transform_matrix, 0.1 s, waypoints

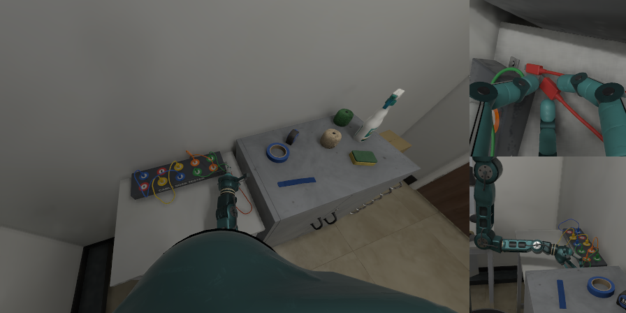R 521 -90 21, 71 -18 -68, -66 16 -74, 24, tips 0 -20 152, 18 10 153, -18 10 153. Base. Camera 102 -17 740, 59 -14 -79, -23 -97 0
matrix: -0.245 -0.657 0.713 0.521 -0.969 0.165 -0.182 -0.090 0.002 -0.736 -0.677 0.021; gripper: 0.024; thumb: 0.000 -0.020 0.152; index: 0.018 0.010 0.153; middle: -0.018 0.010 0.153
base: 0.000 0.000 0.000

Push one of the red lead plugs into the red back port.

matrix: -0.245 -0.658 0.712 0.522 -0.969 0.165 -0.181 -0.091 0.002 -0.734 -0.679 0.024; gripper: 0.026; index: 0.018 0.010 0.152; middle: -0.018 0.010 0.152
base: -0.001 0.000 0.000
